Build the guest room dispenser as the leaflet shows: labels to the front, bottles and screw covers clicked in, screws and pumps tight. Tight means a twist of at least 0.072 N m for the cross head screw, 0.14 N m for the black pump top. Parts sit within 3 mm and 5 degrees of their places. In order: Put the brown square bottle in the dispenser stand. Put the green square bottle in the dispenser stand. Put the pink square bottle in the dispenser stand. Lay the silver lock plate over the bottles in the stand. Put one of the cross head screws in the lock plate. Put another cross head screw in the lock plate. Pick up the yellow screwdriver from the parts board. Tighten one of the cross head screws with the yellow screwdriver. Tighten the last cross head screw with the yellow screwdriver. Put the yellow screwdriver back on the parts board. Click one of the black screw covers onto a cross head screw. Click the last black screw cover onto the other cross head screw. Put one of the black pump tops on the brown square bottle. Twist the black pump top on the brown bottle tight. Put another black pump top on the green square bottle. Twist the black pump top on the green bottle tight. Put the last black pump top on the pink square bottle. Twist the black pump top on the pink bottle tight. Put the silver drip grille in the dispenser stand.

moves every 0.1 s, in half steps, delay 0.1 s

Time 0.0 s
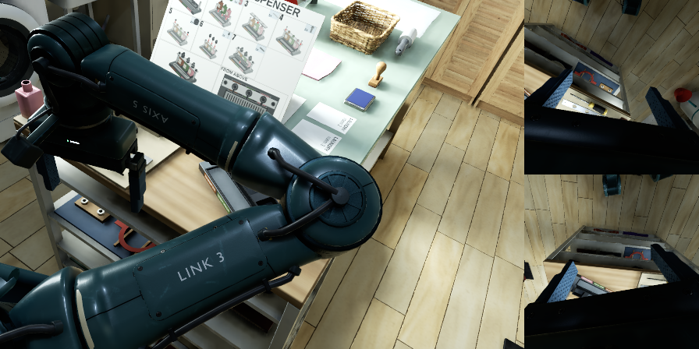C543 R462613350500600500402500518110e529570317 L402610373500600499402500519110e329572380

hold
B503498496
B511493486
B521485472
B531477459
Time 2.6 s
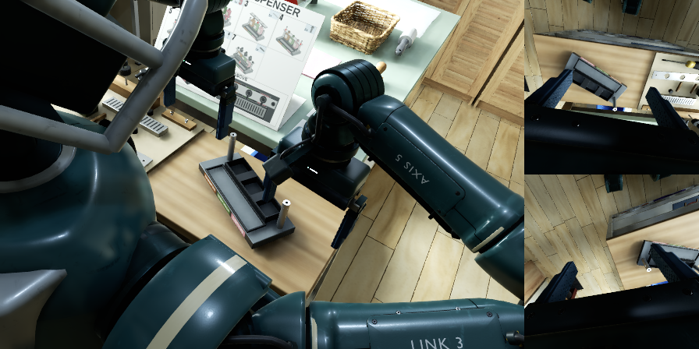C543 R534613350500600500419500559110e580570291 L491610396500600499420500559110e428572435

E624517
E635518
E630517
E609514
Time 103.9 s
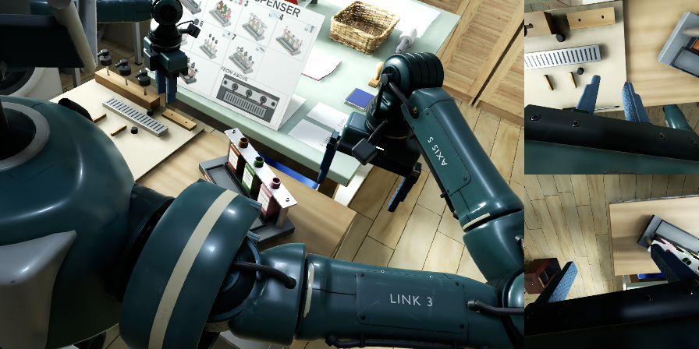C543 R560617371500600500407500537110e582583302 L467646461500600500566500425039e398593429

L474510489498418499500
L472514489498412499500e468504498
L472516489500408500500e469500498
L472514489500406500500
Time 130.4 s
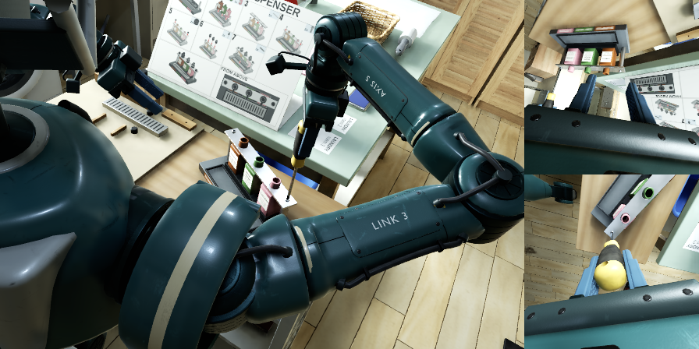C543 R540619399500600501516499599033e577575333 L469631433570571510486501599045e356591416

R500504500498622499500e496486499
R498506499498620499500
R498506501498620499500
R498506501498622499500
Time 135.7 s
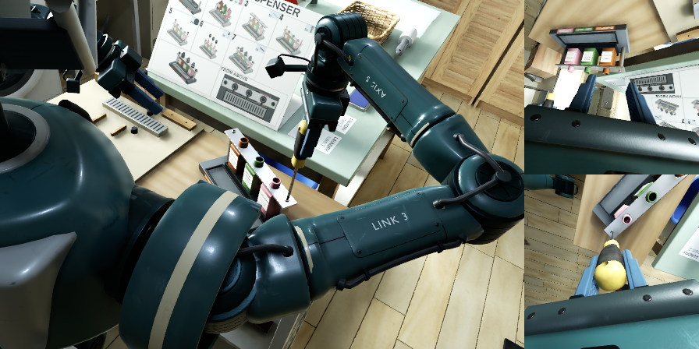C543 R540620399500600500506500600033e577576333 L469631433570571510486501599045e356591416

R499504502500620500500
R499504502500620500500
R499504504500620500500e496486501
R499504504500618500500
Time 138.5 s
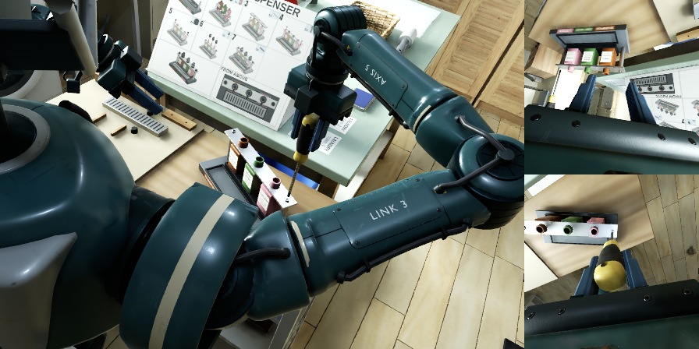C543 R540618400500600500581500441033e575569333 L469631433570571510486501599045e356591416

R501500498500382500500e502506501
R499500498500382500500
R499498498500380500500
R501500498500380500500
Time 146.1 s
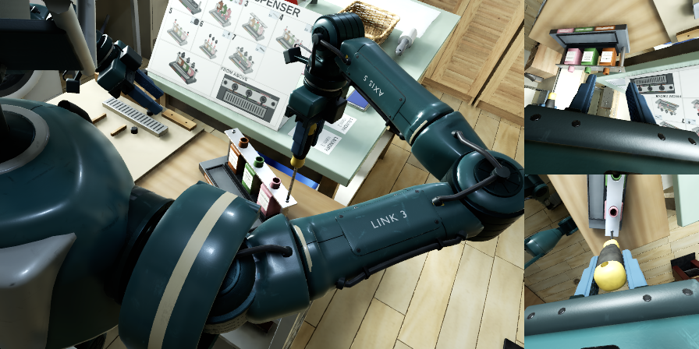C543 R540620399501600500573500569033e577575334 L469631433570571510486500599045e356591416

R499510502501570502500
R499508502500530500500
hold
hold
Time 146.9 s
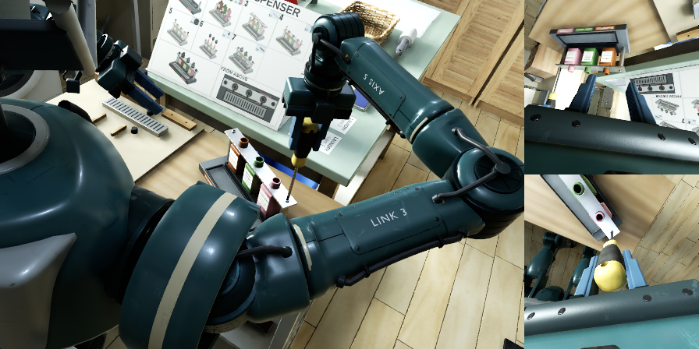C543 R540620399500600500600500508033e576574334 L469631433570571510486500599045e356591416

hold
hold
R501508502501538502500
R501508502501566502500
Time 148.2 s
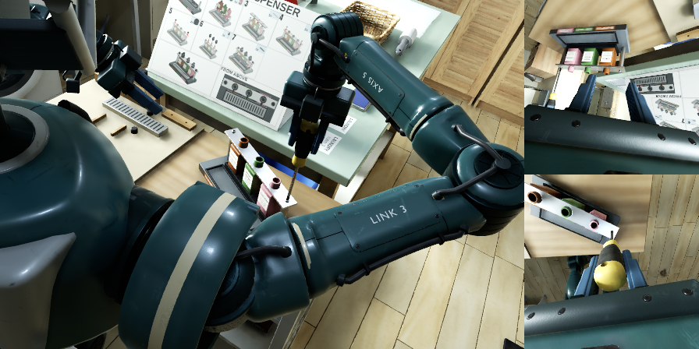C543 R540620399501600500592499462033e576572334 L469631433570571510486500599045e356591416

R499508502502506501500
hold
hold
R499508502502494501500
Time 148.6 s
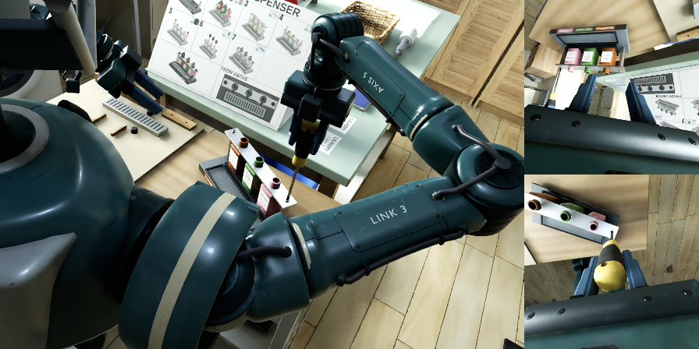C543 R540620399501600500590499457033e576572334 L469631433570571510486500599045e356591416

R499508502502486501500
R499504502502488501500
R499498502502494501500
R499486504502496501500
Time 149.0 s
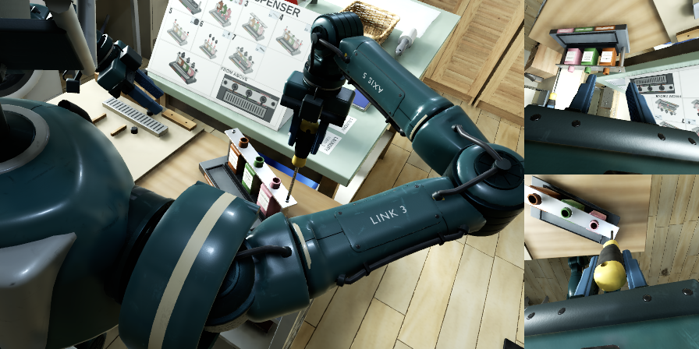C543 R540620399501600500593499463033e576572334 L469631433570571510486501599045e356591416

R497474505502492501500
R493468513502476501500
R487472519500458500500e486482523
R482480530500438500500
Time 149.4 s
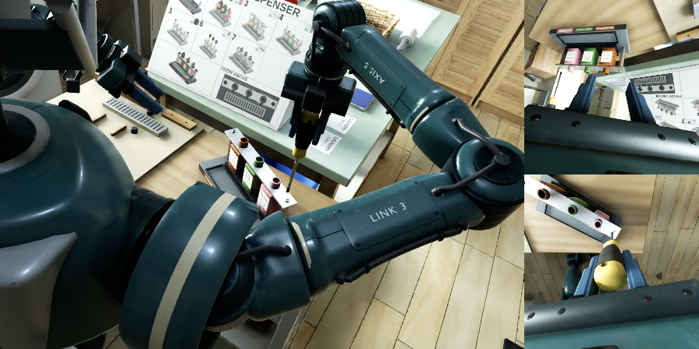C543 R539615401500600501597500475033e575571335 L469631433570571510486501599045e356591416

R475486539500424500500
R472494542500414500500
R472498544500410500500
R472500544502408501500
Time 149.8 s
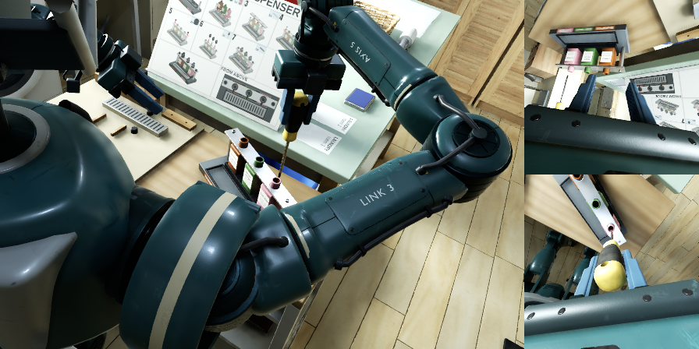C543 R534613409500600500595500530033e571570343 L469631433570571510486501599045e356591416

R472500544502408501500e474502543
R472500544502406501500e472502544
R472500544500408500500e470502544
R471500546499406502500e468506543
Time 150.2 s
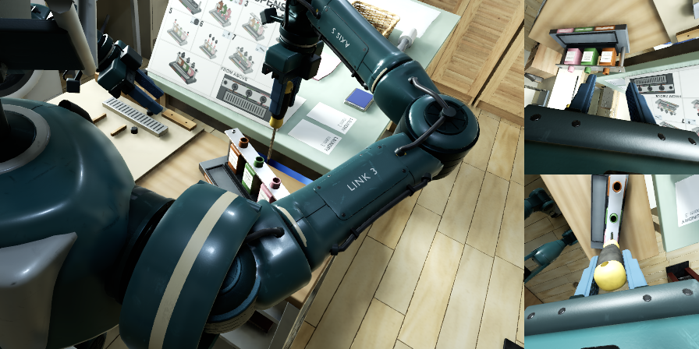C543 R528613419500600500556500583033e566570352 L469631433570571510486500599045e356591416

R471498546499408502500e464502542
R472500544502408501500e464506542
R472498542502410501500e463506540
R475500541502412501500e463508538
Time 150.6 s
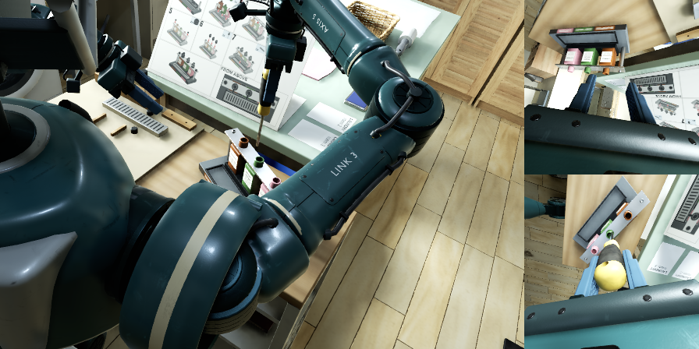C543 R522613428499600500494500600033e559571362 L469631433570571510486501599045e356591416

R475500541500414500500e459504537
R475500541500416500500
R475498539502418501500
R475500539502420501500
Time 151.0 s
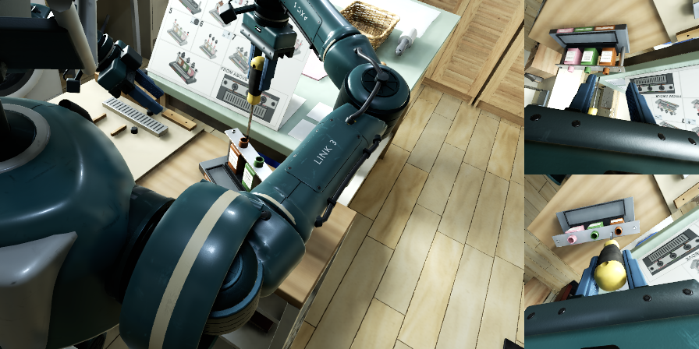C543 R517613436499600498438501578033e550572370 L469631433570571510486500599045e356591416

R475500539502420501500
R476502537500422500500
R478502538501424498500
R481506532502434499500
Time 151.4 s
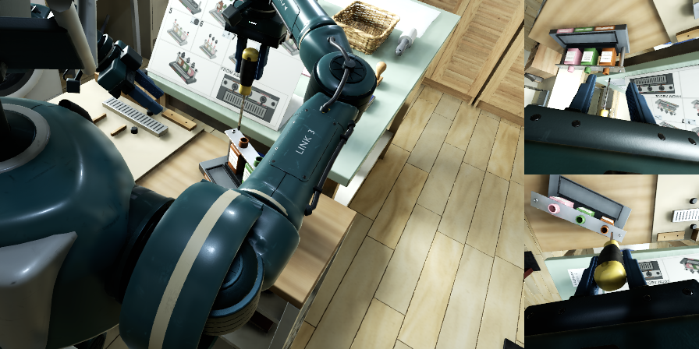C543 R512613444500600498405501532033e540573376 L469631433570571510486501599045e356591416

R485510525502448501500
R492512514500468500500
R496510507500484500500
R497506503
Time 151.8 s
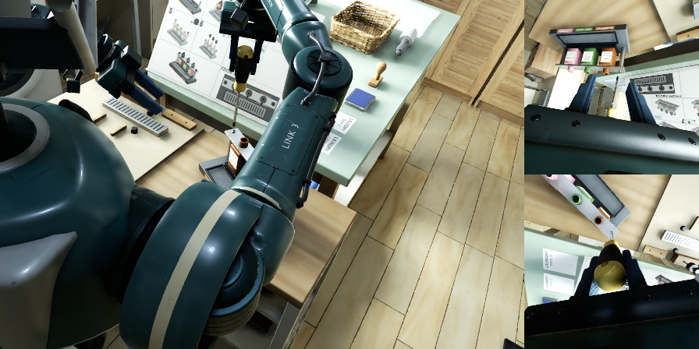C543 R509615449501600499400501501033e533574380 L469631433570571510486501599045e356591416

hold
hold
hold
R502504501
R504508501
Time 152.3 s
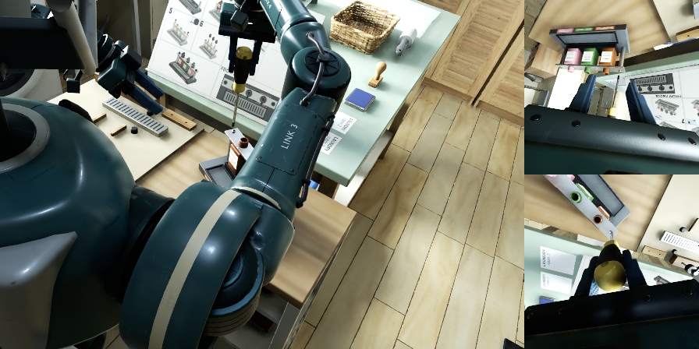C543 R509615449501600499400501499033e533575380 L469631433570571510486501599045e356591416

R505514503
R505516505
R503516503
R502512501
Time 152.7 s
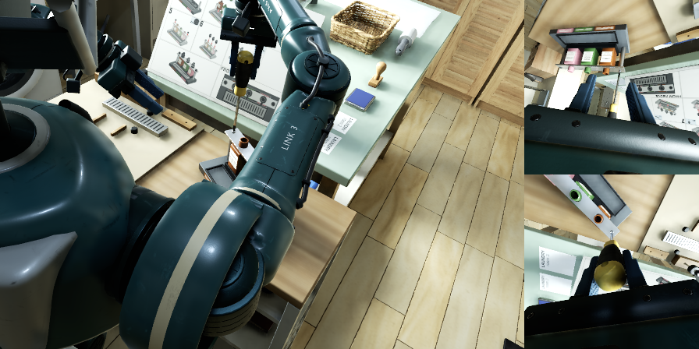C543 R510619450501600499400501499033e533576380 L469631433570571510486501599045e356591416

R500510500
R500510500
hold
hold
R502510501498548499500
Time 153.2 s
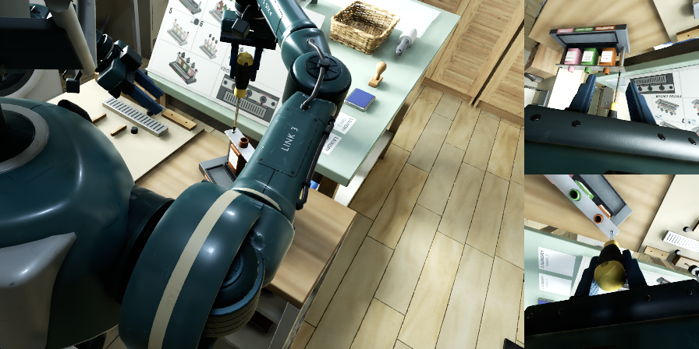C543 R510619450501600499400501499033e533577380 L469631433570571510486500599045e356591416

R501510502498596499500
R502510501498620499500
R502510501498622499500
R502510501498622499500
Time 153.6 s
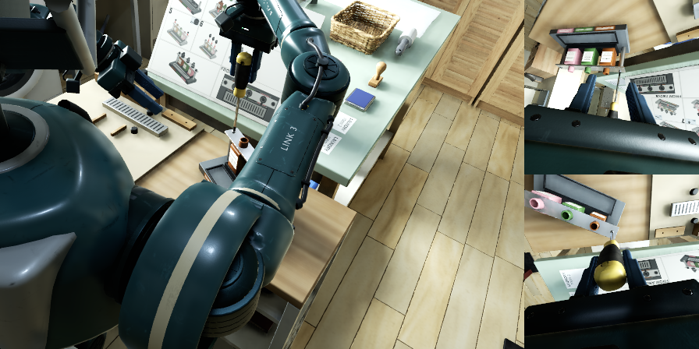C543 R510619450500600499414501551033e533577380 L469631433570571510486500599045e356591416

R502510501498624499500
R502510501498624499500
R502510501498624499500
R502510501498624499500
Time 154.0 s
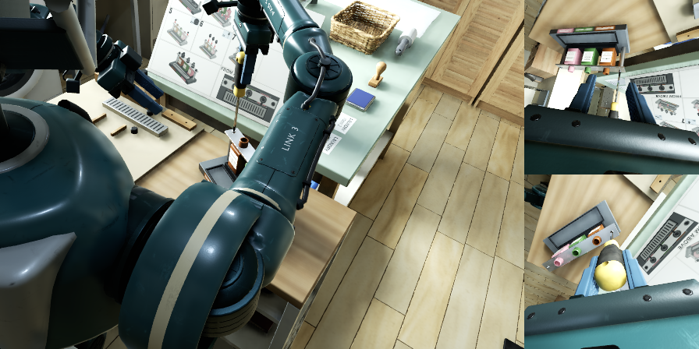C543 R510619450499600499494501600033e534576380 L469631433570571510486500599045e356591416

R500510500498622499500
R501508498498622499500
R501508498498622499500
R501508498498624499500
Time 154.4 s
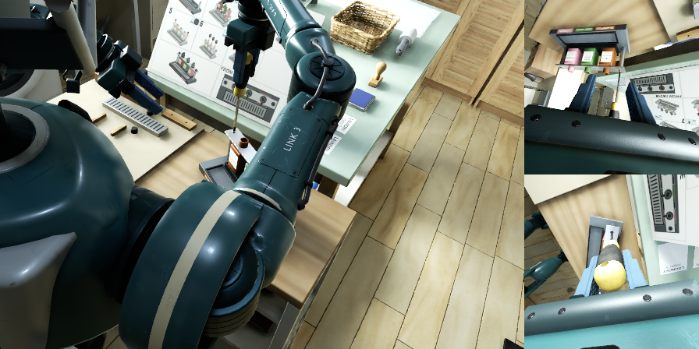C543 R510619450499600500573501569033e536576379 L469631433570571510486500599045e356591416

R500508500498622499500e506494493
R500508500498622499500e503492495
R500508500498624499500e503494495
R498508499498624499500e501494498
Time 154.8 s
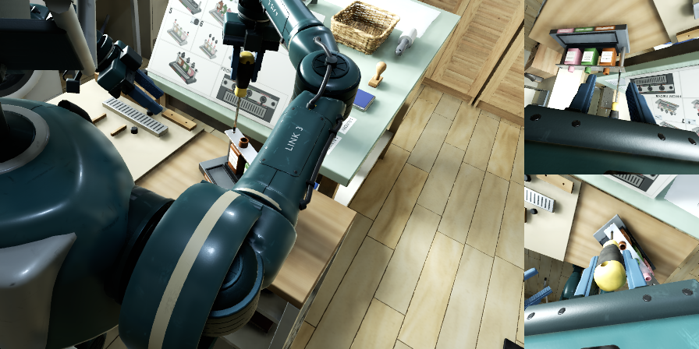C543 R510619449499600501600501500033e536574378 L469631433570571510486500599045e356591416

R498508499498622499500
R498508501498622499500
R498508501498624499500
R499508502498624499500
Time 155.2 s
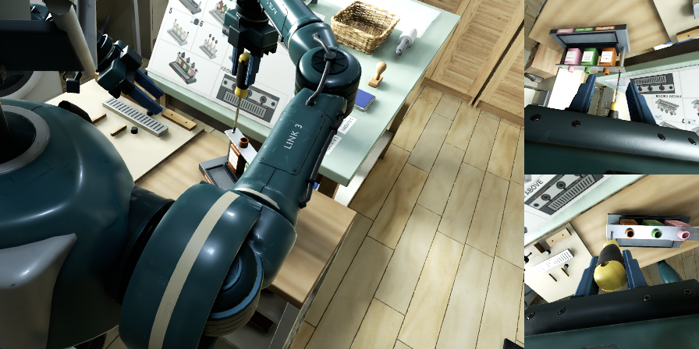C543 R510619449500600502564501423033e536573378 L469631433570571510486500599045e356591416

R499508502498622499500
R499508502498622499500
R499508502498622499500
R499508502498624499500
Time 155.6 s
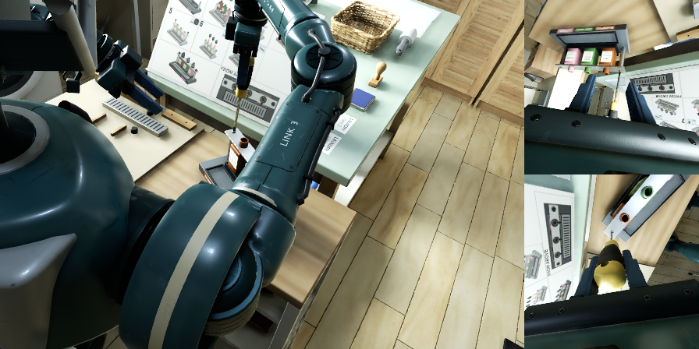C543 R510619449502600501482501402033e534572378 L469631433570571510486500599045e356591416

R499506502498614499500
R500498500500576500500
R500490500500522500500
R500488500500458500500
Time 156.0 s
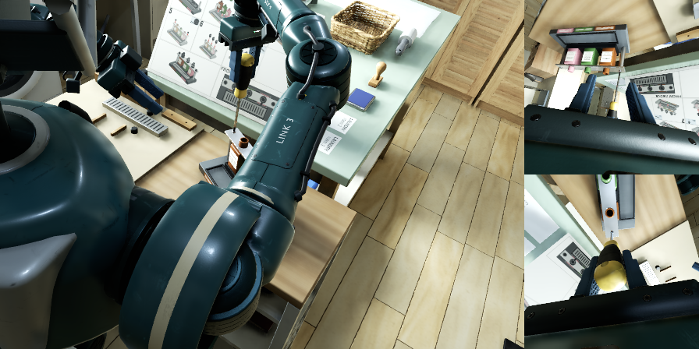C543 R510619450502600500420501440033e533571378 L469631433570571510486501599045e356591416

R498492499500410500500
R501498498502386501500
R502500499502380501500
R502500499502382501500
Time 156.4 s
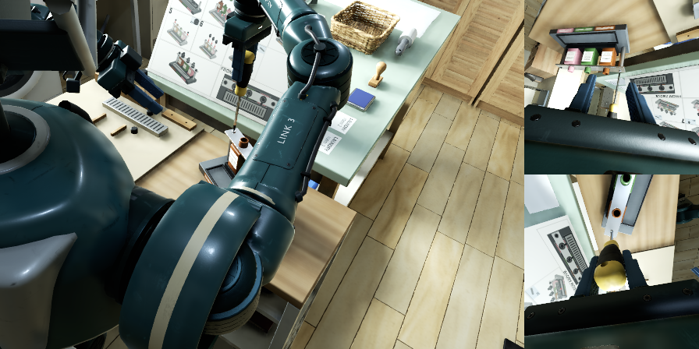C543 R510618450502600500460501408033e533571378 L469631433570571510486501599045e356591416

R501500498500382500500
R500500500502382501500
R502500501502382501500
R502500501502380501500
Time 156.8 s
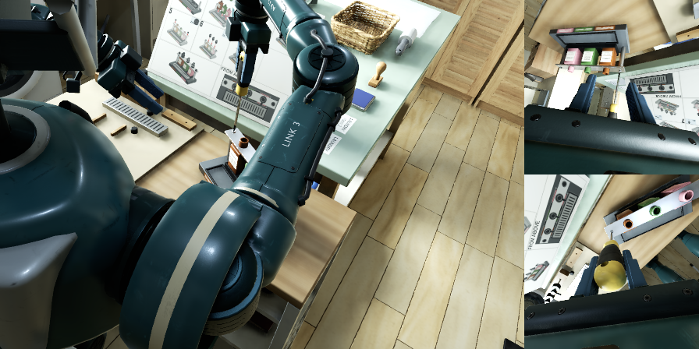C543 R510618449501600501542501409033e535572378 L469631433570571510486501599045e356591416

R502498501502380501500
R502500501502380501500
R502500501500380500500
R502500501500380500500
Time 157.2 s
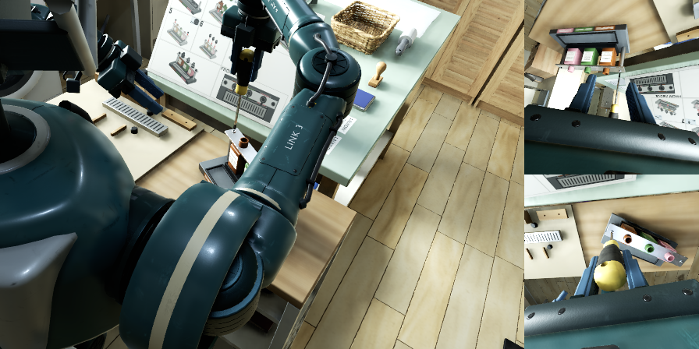C543 R510618449499600502596501473033e536574378 L469631433570571510486501599045e356591416

R499498502502382501500
R498498501502380501500
R499500502502380501500
R499500502502380501500
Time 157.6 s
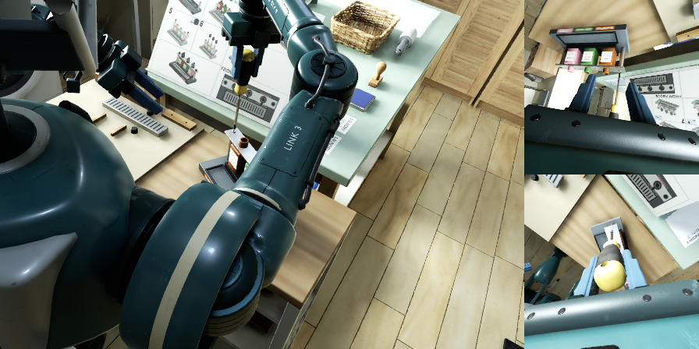C543 R510618450499600500583501555033e535575379 L469631433570571510486501599045e356591416

R499500502502380501500
R500500500502380501500
R500500500502382501500
R500500500500380500500
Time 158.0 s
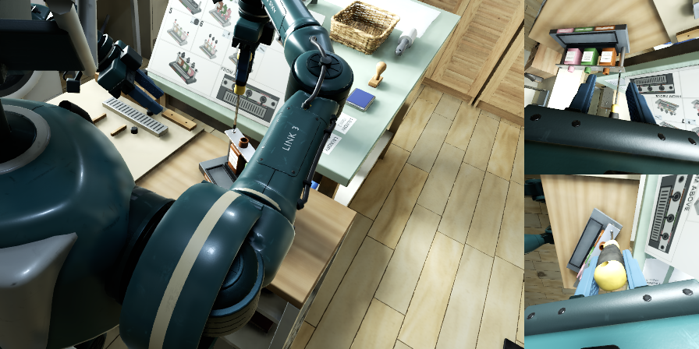C543 R510618450499600499513501599033e534576380 L469631433570571510486501599045e356591416

R498502501500388500500
R498510501500428500500
R500516500500480500500
R502514499500542500500
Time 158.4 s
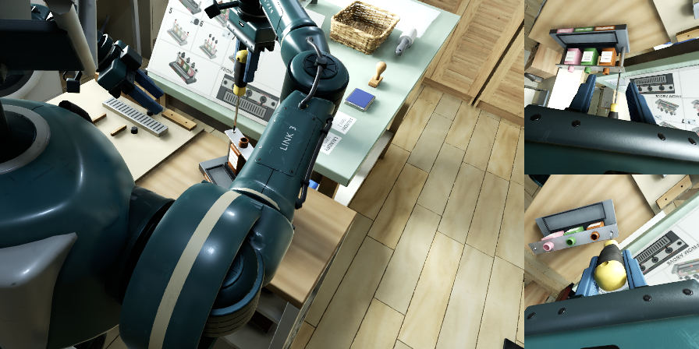C543 R510619450500600498444501583033e532577380 L469631433570571510486501599045e356591416

R501508498500590500500
R500508500498614499500
R500508500498622499500
R500508500498624499500e507494496
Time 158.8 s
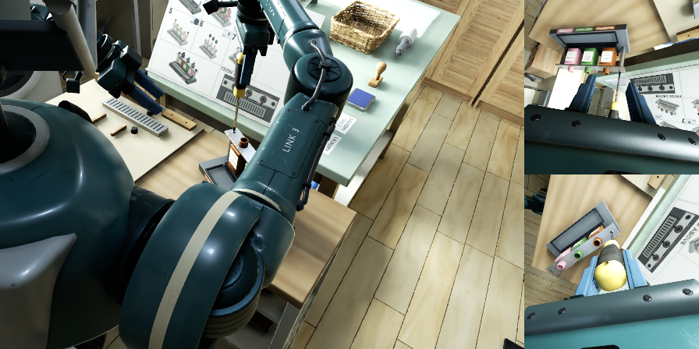C543 R510619450499600499490501600033e534577380 L469631433570571510486500599045e356591416

R502508501498622499500
R502508501498620499500
R501508498498622499500
R501508498500622500500
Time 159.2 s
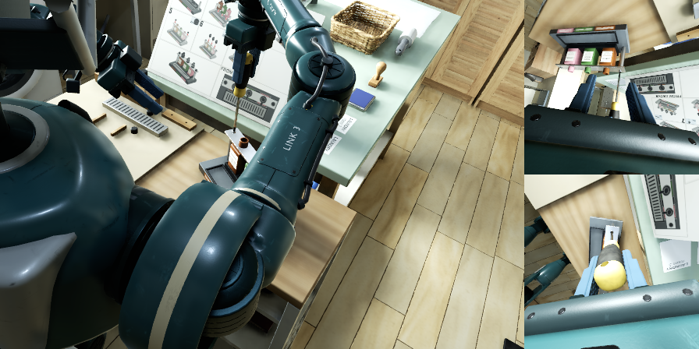C543 R510619450499600500576501564033e535575379 L469631433570571510486500599045e356591416

R501508498498622499500
R500508500498622499500
R498508499498622499500
R498508499498622499500
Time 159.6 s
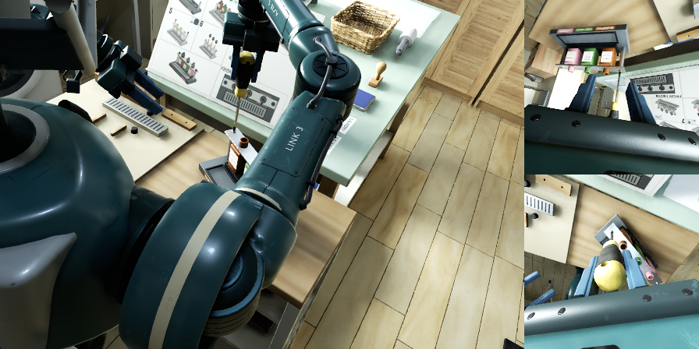C543 R510619449499600502599501485033e536574378 L469631433570571510486501599045e356591416

R498508499498622499500
R498508501498622499500
R499508502498622499500
R499510502498622499500
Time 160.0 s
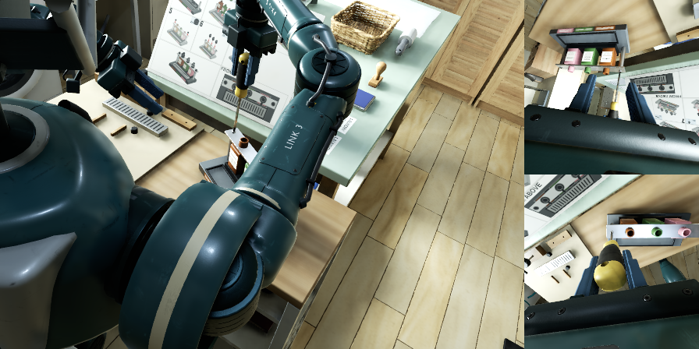C543 R510619449501600502561501421033e536573378 L469631433570571510486500599045e356591416

R499510502498622499500
R499510502498620499500
R499510502498622499500
R499510502498622499500
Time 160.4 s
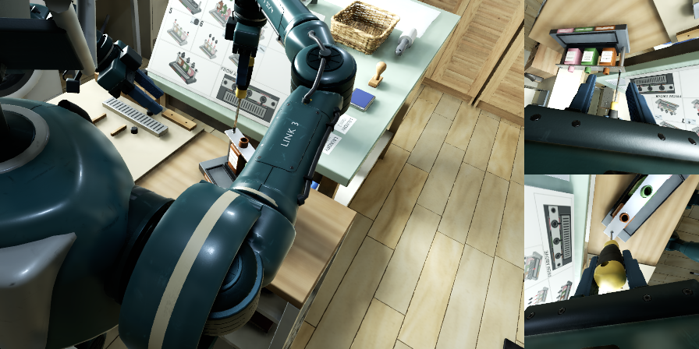C543 R510619450502600501481501402033e534572379 L469631433570571510486500599045e356591416

R499510502498614499500
R499510502500574500500
R500510500500530500500
hold
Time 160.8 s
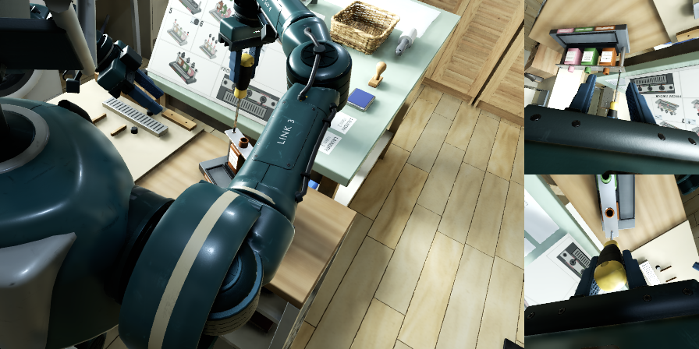C543 R510619450502600500420501440033e533571379 L469631433570571510486500599045e356591416

hold
R499500502
R499492502499492502500
R500490500500454500500
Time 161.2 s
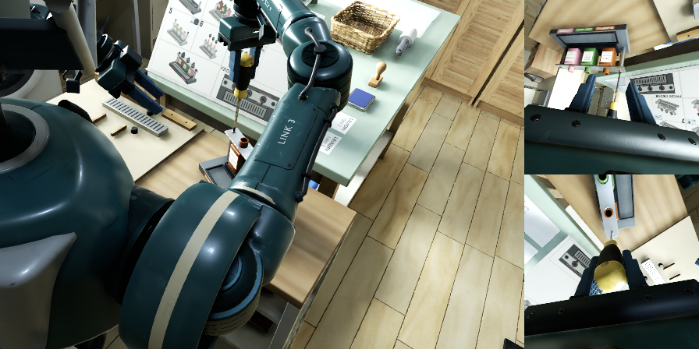C543 R510619450502600500419501442033e533571379 L469631433570571510486500599045e356591416

R501492498502410501500
R501498498502386501500
R502500499502382501500
R502500501502380501500
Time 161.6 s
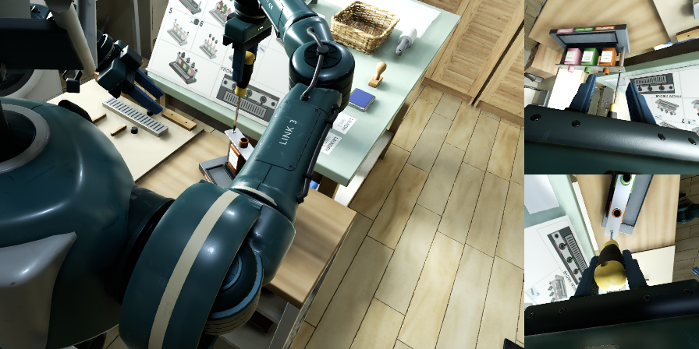C543 R510618450502600501460501409033e534572378 L469631433570571510486501599045e356591416

R500500500502382501500
R500500500500382500500
R502500499500380500500
R502500499502380501500
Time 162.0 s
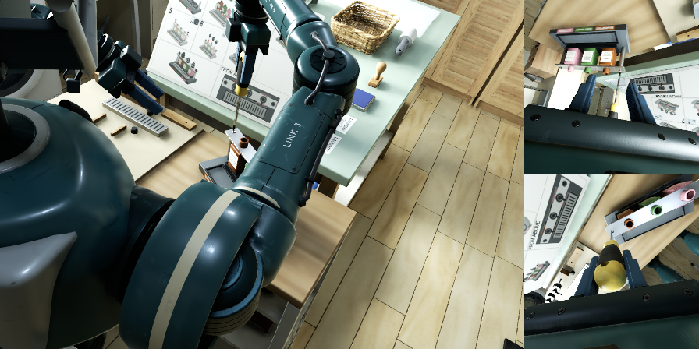C543 R510618450501600502542501409033e535573378 L469631433570571510486501599045e356591416

R502500501502380501500
R502498501502380501500
R500500500502380501500
R499500502502380501500
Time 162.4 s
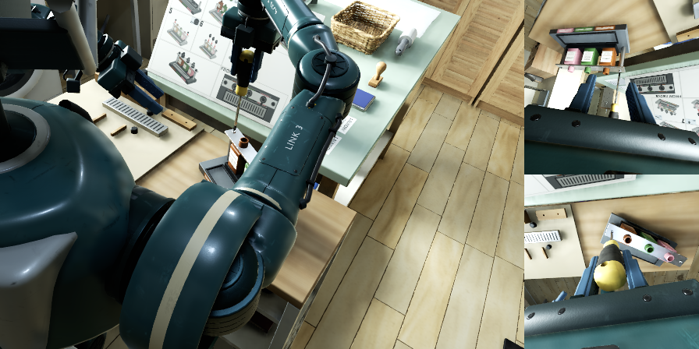C543 R510618449499600501599501483033e536574378 L469631433570571510486501599045e356591416

R499500502502380501500
R499500502502380501500
R500500500502380501500
R500500500502380501500
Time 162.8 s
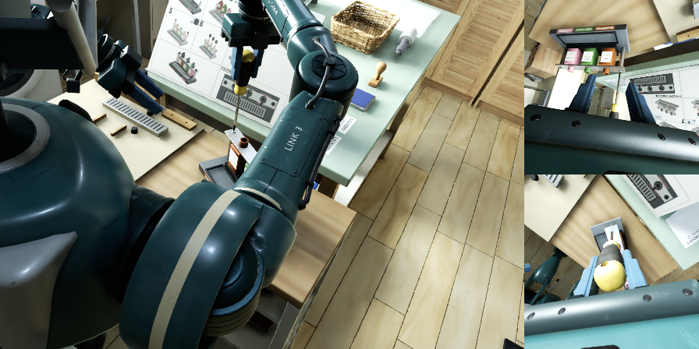C543 R510618450498600501584501555033e535575379 L469631433570571510486501599045e356591416

R499498502502380501500
R499498502500382500500
R499500502500382500500
R500500500502380501500
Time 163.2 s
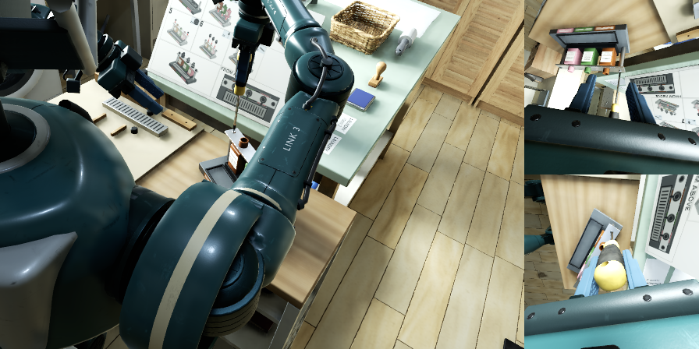C543 R510618450499600499514501599033e534576380 L469631433570571510486501599045e356591416

R498502499502386501500
R498510499502428501500
R498518499500478500500
R502514501500542500500
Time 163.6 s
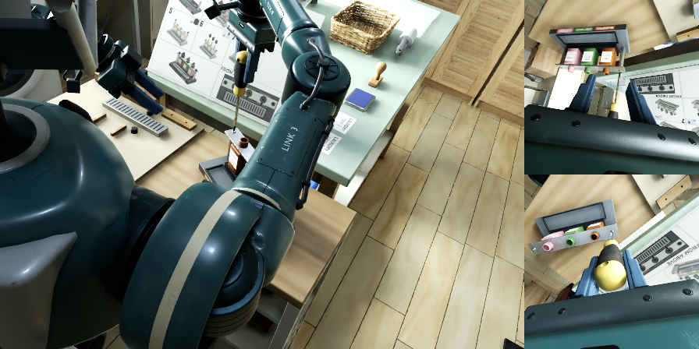C543 R510619450499600499444501583033e533577380 L469631433570571510486501599045e356591416

R502510501498592499500
R502510501498616499500e505496497
R502510501498622499500
R502510501498622499500
